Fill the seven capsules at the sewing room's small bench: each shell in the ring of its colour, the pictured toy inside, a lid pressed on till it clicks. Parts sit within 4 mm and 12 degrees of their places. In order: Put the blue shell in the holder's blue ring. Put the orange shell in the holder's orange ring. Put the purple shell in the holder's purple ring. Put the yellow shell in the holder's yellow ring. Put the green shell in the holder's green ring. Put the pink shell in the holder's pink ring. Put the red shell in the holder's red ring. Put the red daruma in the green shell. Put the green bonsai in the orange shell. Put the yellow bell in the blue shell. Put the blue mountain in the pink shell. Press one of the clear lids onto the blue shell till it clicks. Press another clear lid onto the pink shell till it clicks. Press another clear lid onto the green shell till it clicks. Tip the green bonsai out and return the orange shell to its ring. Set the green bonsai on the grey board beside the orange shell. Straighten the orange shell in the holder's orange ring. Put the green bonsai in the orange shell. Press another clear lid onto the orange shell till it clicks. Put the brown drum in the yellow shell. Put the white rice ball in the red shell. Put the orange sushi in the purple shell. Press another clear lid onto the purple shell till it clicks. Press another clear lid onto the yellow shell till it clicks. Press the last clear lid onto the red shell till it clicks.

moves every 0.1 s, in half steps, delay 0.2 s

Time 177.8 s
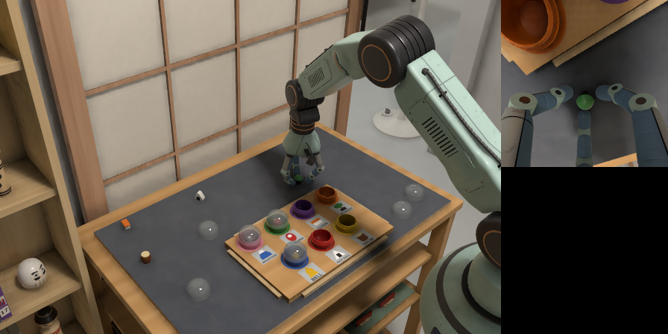C535 R533706528500600500406500535034t500475646i521513647m479512647e564591466

Rt500505500i495497499m506497499
Rt500505500i495497499m505497499
Rt500505500i499500500m501500500
Rt500502499i497498499m504498498
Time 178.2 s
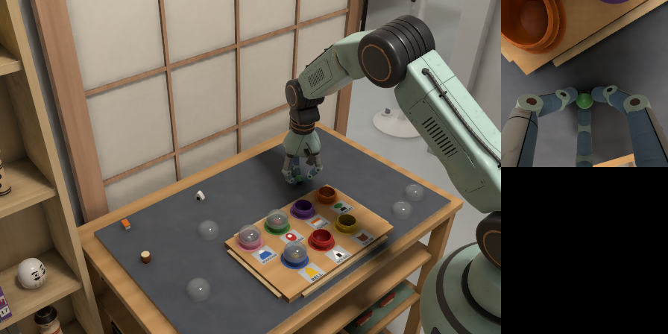C535 R533706528500600500406500535021t500482647i516509647m484509647e564591466

hold
R500492500t500500499
R500478500t500501499
R501460497498496501500
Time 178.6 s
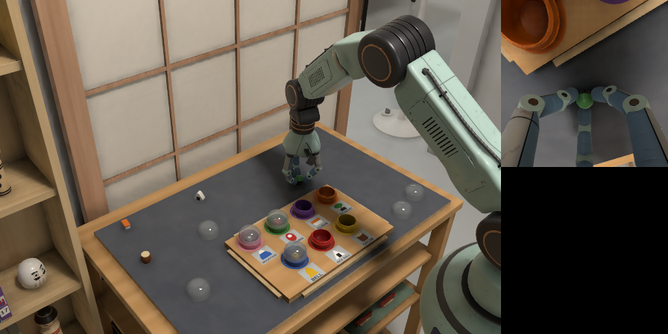C535 R533706528500600500406500535020t500482647i516509647m485509647e564590465

R504444494498490501500
R513438483500482500500
R525444468500472500500
R533458456500464500500
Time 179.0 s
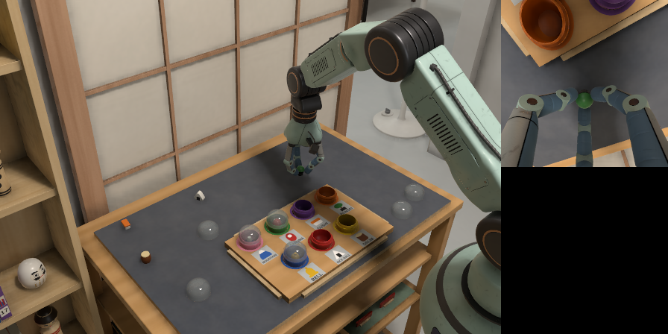C535 R535695526500600500404500528020t500482647i516509647m485509647e567584461

R540478450500462500500t500502499i496499498m502498499
R544496444499464498500
R543508442499464498500
R536518451499470498500
